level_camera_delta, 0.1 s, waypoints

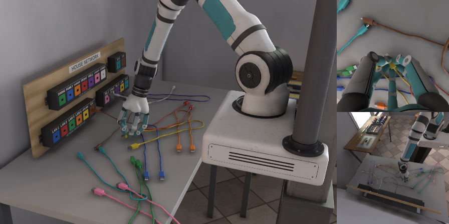R -130 670 1279, -24 96 -16, 81 29 52, 18, tips 0 -18 145, 12 -5 146, 10 12 144, -11 13 145, -13 -5 146. Base. Camera 707, 1 41 91, 100 -3 0

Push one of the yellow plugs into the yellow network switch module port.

R502493502497500503486t500521486i468511472m481475476r521474475l533511472 B500500500
